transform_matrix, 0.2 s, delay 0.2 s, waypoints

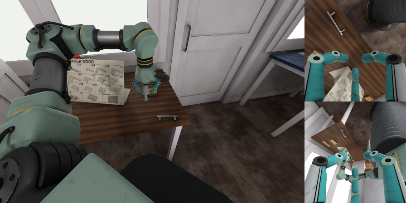R 398 -201 479, 0 58 -82, -98 17 12, 46, tips 0 -31 147, 27 15 147, -27 15 147. L 425 279 243, 0 0 -100, -84 -54 0, 34, tips 0 25 133, 22 -13 133, -22 -13 133. Base. Head 32 44. Camera 94 39 593, 61 38 -70, 53 -85 0
right matrix: -0.208 -0.978 0.002 0.398 -0.799 0.171 0.577 -0.201 -0.564 0.118 -0.817 0.479; gripper: 0.046; thumb: 0.000 -0.031 0.147; index: 0.027 0.015 0.147; middle: -0.027 0.015 0.147
left matrix: 0.543 -0.840 0.002 0.425 -0.840 -0.543 0.002 0.279 -0.001 -0.003 -1.000 0.243; gripper: 0.034; thumb: 0.000 0.025 0.133; index: 0.022 -0.013 0.133; middle: -0.022 -0.013 0.133
base: 0.000 0.000 0.000
head: 0.558 0.768

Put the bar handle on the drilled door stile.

right matrix: -0.208 -0.978 0.002 0.399 -0.804 0.172 0.569 -0.197 -0.557 0.117 -0.822 0.479; thumb: 0.000 -0.031 0.146
left matrix: 0.545 -0.838 -0.003 0.426 -0.838 -0.545 -0.002 0.282 0.000 0.004 -1.000 0.242; gripper: 0.035; thumb: 0.000 0.024 0.133; index: 0.022 -0.012 0.132; middle: -0.021 -0.012 0.133
base: -0.005 -0.008 -0.027
head: 0.554 0.767
